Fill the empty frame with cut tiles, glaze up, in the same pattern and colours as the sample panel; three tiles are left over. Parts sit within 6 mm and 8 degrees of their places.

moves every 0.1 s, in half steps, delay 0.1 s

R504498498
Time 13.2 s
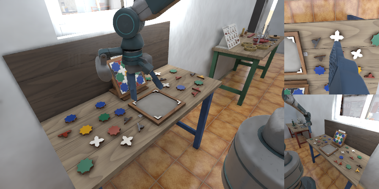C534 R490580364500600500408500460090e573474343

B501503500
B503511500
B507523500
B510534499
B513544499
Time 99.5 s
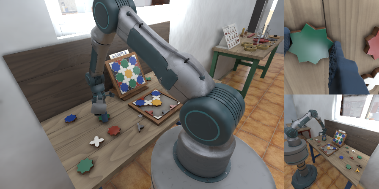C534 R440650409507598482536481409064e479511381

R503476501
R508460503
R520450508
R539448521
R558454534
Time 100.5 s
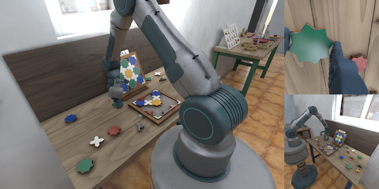C534 R465636425507598481536480409064e497500387

R590496555
R590498555
R590498555
R589498553
R588500551
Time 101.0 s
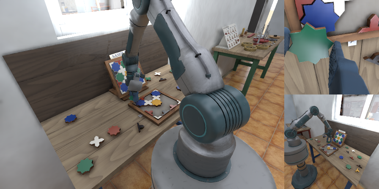C534 R488636440506598482536481409064e510501395

R582506547
R571510542
R553514532
R539516521
R523514511
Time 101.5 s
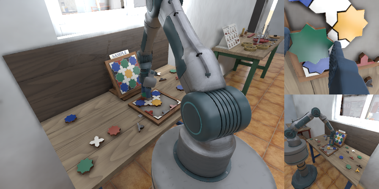C534 R505639451507598482536480409064e519505401

R512508506
hold
hold
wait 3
R498498496
hold
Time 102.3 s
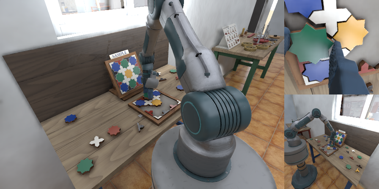C534 R507641452507598482536481409064e519506402

hold
hold
R499502498500502500500
R502508499
R502512499
R502512499501500502500
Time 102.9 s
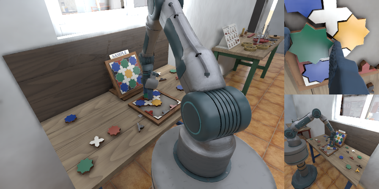C534 R507643451507598482535480408064e519508403

R499510498
R499508498
R499506498
R501502497
R500500496
